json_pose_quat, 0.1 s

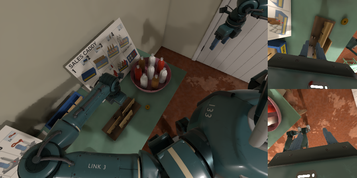R 366 -333 231, 1 0 -100, 0 -100 0, 70. L 395 256 120, 1 0 -100, -90 -43 -1, 25. Base. Camera 121 276 762, 41 -18 -89, -49 -87 -5
{"right": {"position": [0.366, -0.333, 0.231], "rotation": [0.001, -1.000, -0.001, -0.004], "gripper": 0.070}, "left": {"position": [0.395, 0.256, 0.120], "rotation": [0.003, -0.844, 0.536, -0.003], "gripper": 0.025}, "base": [0.000, 0.000, 0.000]}

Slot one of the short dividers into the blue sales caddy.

{"right": {"position": [0.367, -0.333, 0.231]}, "left": {"position": [0.379, 0.214, 0.111], "rotation": [0.002, -0.842, 0.540, 0.002]}}
